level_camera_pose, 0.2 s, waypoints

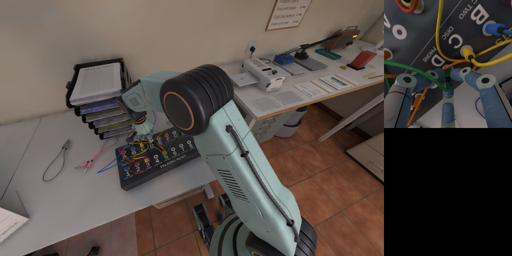R -229 567 375, 0 100 0, -62 0 78, 12, tips 0 -14 146, 11 6 146, -12 7 146. Base. Camera 1393, 0 79 62, 100 0 0
R443642344500600500438500578012t500500500i500500500m500500500 B500500500

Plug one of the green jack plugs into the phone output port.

R443637344501600500438500578026t500494500i507504501m495503501
